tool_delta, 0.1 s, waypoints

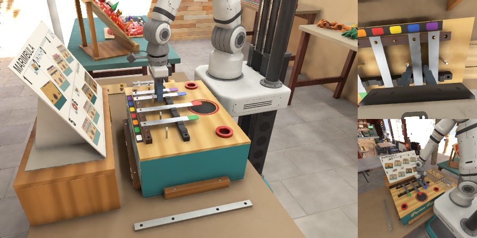R -66 439 851, 0 100 0, -26 -1 96, 32. Base. Camera 609, 1 53 85, 100 -1 0

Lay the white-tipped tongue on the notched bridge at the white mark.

R500500460501500501500 B499500500
